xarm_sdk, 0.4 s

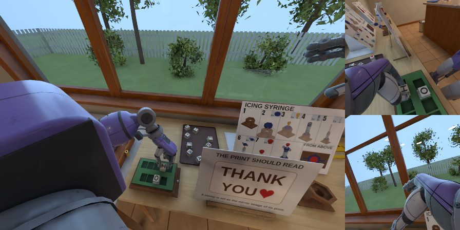R 428 -34 492, -11 85 -52, 89 32 33, 96, tips 15 -12 123, 21 106 124, 4 106 125, -13 107 122. L 258 220 83, -40 -5 -91, -49 86 17, 7, tips 16 -31 124, 16 -62 125, 6 -45 63, -10 -43 56. Base. Camera 99 51 560, 60 46 -65, 61 -79 0
right.set_servo_cartesian([427.6, -34.0, 491.9, 148.0, -51.9, 135.9])
right.set_gripper_position(850)
right.move_thumb(15.0, -12.0, 123.1)
right.move_index(21.1, 105.6, 124.2)
right.move_middle(4.0, 106.3, 125.3)
right.move_ring(-12.5, 106.7, 121.6)
left.set_servo_cartesian([257.6, 219.8, 82.7, 169.7, -21.6, -146.3])
left.set_gripper_position(60)
left.move_thumb(15.7, -31.5, 123.9)
left.move_index(16.0, -61.8, 125.1)
left.move_middle(6.4, -44.6, 62.7)
left.move_ring(-10.0, -42.7, 55.7)
base.move(0.0, 0.0, 0.0)

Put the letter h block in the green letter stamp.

right.set_servo_cartesian([427.6, -33.9, 491.7, 148.0, -51.9, 135.9])
left.set_servo_cartesian([258.3, 225.9, 75.9, 178.2, -28.9, -150.0])
left.set_gripper_position(0)
left.move_thumb(20.0, -61.2, 111.0)
left.move_index(21.0, -33.4, 112.2)
left.move_middle(6.4, -44.7, 62.7)
left.move_ring(-10.0, -42.8, 55.7)
base.move(0.0, -0.2, 0.0)
